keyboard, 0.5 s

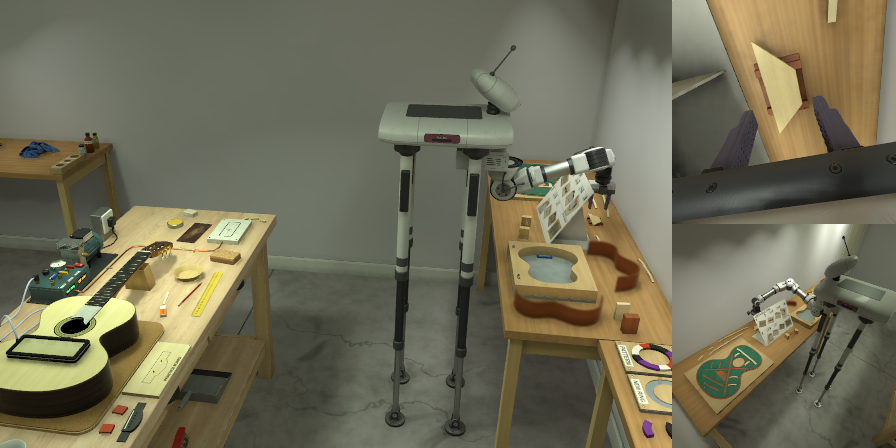R 1190 1175 2655, 0 100 0, 98 0 -18, 59. Base. Camera 1256, 0 43 90, 100 1 0

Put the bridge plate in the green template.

> a1 f41 w2
